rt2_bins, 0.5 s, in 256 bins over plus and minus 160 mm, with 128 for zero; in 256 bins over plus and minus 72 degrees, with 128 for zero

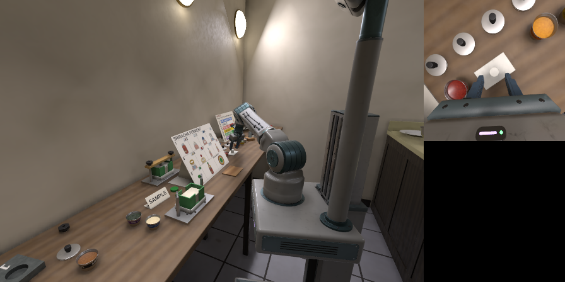R 281 -723 51, 22 -25 -94, -76 -65 0, 48. Base. Camera 226 736 516, 15 -95 -27, -99 -15 -1

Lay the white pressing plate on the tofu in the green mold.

0 133 121 111 128 128 128 145 128 128 128
